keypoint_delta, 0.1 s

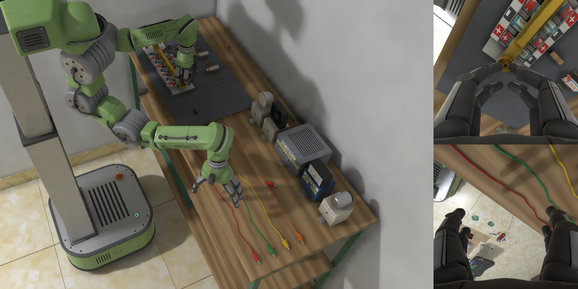R 71 1114 680, 6 99 -10, 92 -9 -38, 126, tips 18 -74 147, 18 74 147, -18 74 147, -18 -74 147. L -55 1126 1225, 0 100 0, 40 0 91, 7, tips 18 12 146, 18 -12 147, -18 -12 146, -18 11 147. Base. Camera 1206, 5 78 62, 100 -6 0

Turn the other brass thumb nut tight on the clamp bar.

R500500500 L500500507488499499515499504t500500500i500500500m500500501r500500500 B500500500
